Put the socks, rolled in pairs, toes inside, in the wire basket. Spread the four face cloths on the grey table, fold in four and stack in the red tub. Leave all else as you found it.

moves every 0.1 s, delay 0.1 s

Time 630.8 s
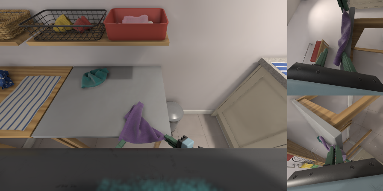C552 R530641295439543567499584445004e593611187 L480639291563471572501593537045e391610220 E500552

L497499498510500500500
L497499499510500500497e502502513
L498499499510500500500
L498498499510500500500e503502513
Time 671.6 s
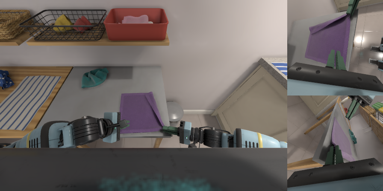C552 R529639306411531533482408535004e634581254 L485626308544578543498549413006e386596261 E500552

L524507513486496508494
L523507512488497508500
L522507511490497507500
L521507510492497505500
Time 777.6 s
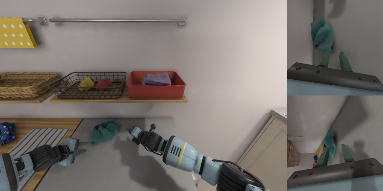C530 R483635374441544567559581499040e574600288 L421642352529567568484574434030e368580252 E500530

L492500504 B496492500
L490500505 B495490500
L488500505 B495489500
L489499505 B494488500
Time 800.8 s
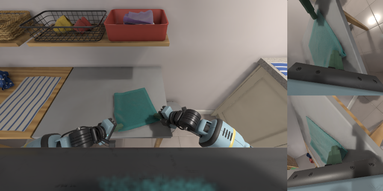C552 R520642327444568547553573457000e611607252 L474642311551568553452573451000e378595247 E500552

hold
R501501500
hold
L500501500
R500500500
R500498500 L500498500
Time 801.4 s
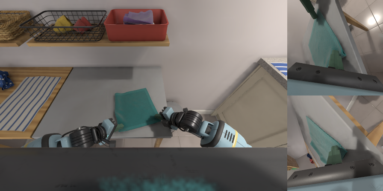C552 R521642326444568547552573456000e612607251 L474642311551568552452573452000e378595248 E500552

R500495501e502497504 L500495500
R500492501e502496505 L500492500
R499491500499501500500e501498503 L500490501
R498491499498503501500 L501489503498500499500
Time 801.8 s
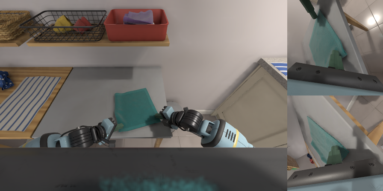C552 R521640326444568547552573456000e613606252 L474640310551568552452573452000e377594248 E500552

R496493499497504502500 L501489506497500498500
R494494498496507503500 L502489512496501498500
R492493497494510504500 L503489516495501498500
R491494496493511505500 L504490519494501498500
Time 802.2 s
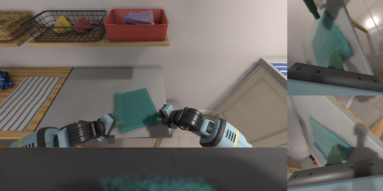C552 R520637325446569548547572449000e610608252 L475635314553569549453572449000e377592252 E500552

R490496496492512505500 L505492521493501497500
R489497497492512505500 L505494523493501497500
R490498497493511505500 L505496523493501497500
R491499497493511505500e485509497 L506498524493501497500
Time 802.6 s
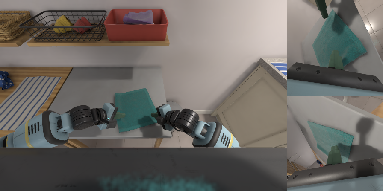C552 R515635323449571549531569434000e603613250 L477631323556572541455568442000e379589261 E500552

R492500498493511505500 L506499525493501497500
R492501499493512505500 L507500527492501496500
R492501499492512505500 L508501530492501496500
R492501498492512505500 L509502532492502496500
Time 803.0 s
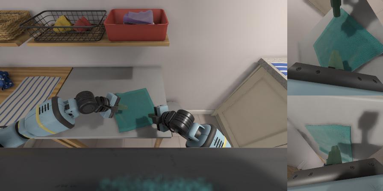C552 R511634322452572550513563423000e595617248 L480630334560573532458564435000e385588270 E500552

R492501498493512505500 L509503533492502497500
R492500499493511504500e485505499 L508503532492501497500
R492500499494509504500e498497511 L508502531493500497500
R491500498496506503500e509491520 L507503529496500498500
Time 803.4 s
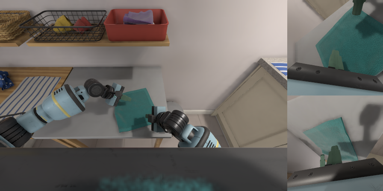C552 R508635322456574550494554416000e587620247 L484631349565573521459557429000e395588281 E500552

R491501497498503502500e512488523 L507504527498500499500
R489503497499501501500e514485528 L505508526498500500500
R488505496e516479533 L505511525
R489506496e515477534 L504513520
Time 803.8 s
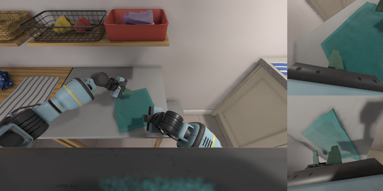C552 R503635321457575550487550414000e592615257 L487633361567572517460554426000e406587289 E500552

R493506497e512477530 L503511514501500500500
R497505498e507486517 L501508507
R499501499e503495506
hold
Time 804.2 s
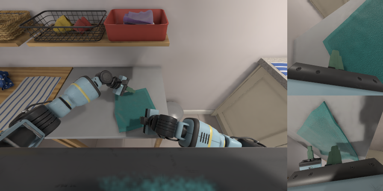C552 R500638320457575551487550414000e596607268 L488638367567572517460554426000e413588292 E500552

hold
L500500500
L500501500
L500502500
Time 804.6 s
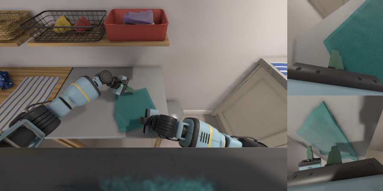C552 R501638320457575550487550414000e597607269 L488638368567572518460555426000e413588292 E500552

L500503500
L500504500
L500505500
L500506500
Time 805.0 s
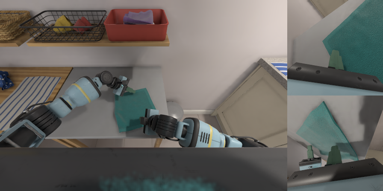C552 R501638320457575550487550414000e597607269 L488639368567573517460554426000e414588292 E500552

L500506500
L500505500
L500505500
L500506500
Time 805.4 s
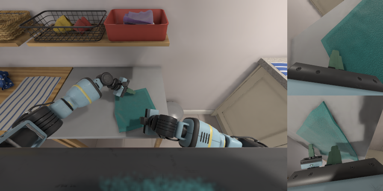C552 R500638320457575550487550414000e597607269 L488641368567572517460554426000e415589291 E500552

L500500500
hold
hold
L500500500
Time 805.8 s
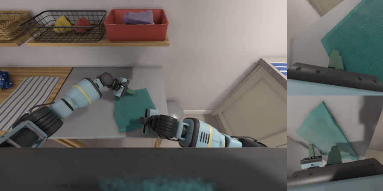C552 R500638320457575550487550414000e597607268 L488642368567572518460555426000e415589291 E500552

hold
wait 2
R500500500501498499500
R500500500501496498500e498502498
R499501499502494496500e496505495
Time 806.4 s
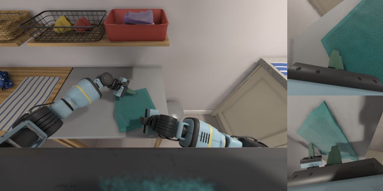C552 R501638320457575550489551415000e597607269 L488642368567572518460555426000e415589291 E500552

R499501499503491494500e496505496
R499501499504488492500e497502499
R499502499504487492500
R498502498505486491500
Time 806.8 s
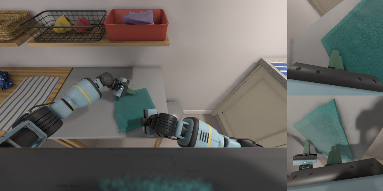C552 R500638319457577547507555417000e595608267 L488642368567572518460555426000e415589291 E500552

R499502498505485491500
R499502498505485491500
R499502499505486491500
R499502499504488492500e501487516
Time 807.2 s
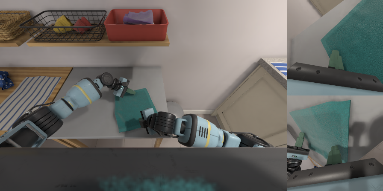C552 R500639318458580543533558425000e596605272 L488642368567572518460555426000e415589291 E500552

R499502498503489494500
R500502499502492495500
R500502499501495497500
R499501500
